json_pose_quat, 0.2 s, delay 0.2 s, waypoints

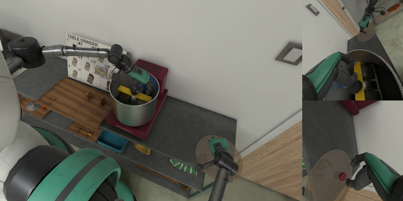R 475 -532 92, 31 -43 -85, 80 60 -1, 46, tips 15 16 124, 24 77 125, 6 77 125, -10 41 66, -21 39 59. L 494 -84 254, 3 0 -100, -40 92 -1, 27, tips 18 -34 121, 24 -76 125, 6 -76 125, -10 -43 56, -22 -42 51. Base. Camera 39 -324 833, 58 23 -78, 46 -89 8
{"right": {"position": [0.475, -0.532, 0.092], "rotation": [0.245, 0.430, 0.860, -0.126], "gripper": 0.046, "thumb": [0.015, 0.016, 0.124], "index": [0.024, 0.077, 0.125], "middle": [0.006, 0.077, 0.125], "ring": [-0.010, 0.041, 0.066], "little": [-0.021, 0.039, 0.059]}, "left": {"position": [0.494, -0.084, 0.254], "rotation": [0.014, -0.202, 0.979, -0.004], "gripper": 0.027, "thumb": [0.018, -0.034, 0.121], "index": [0.024, -0.076, 0.125], "middle": [0.006, -0.076, 0.125], "ring": [-0.010, -0.043, 0.056], "little": [-0.022, -0.042, 0.051]}, "base": [0.000, 0.000, 0.000]}

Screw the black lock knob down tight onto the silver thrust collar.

{"right": {"position": [0.475, -0.540, 0.080], "rotation": [0.244, 0.438, 0.856, -0.128], "index": [0.023, 0.076, 0.125], "ring": [-0.010, 0.041, 0.065]}, "left": {"position": [0.501, -0.048, 0.249], "rotation": [0.008, -0.209, 0.978, -0.004], "gripper": 0.054, "thumb": [0.025, -0.006, 0.124], "ring": [-0.010, -0.042, 0.056]}, "base": [-0.001, 0.001, 0.002]}
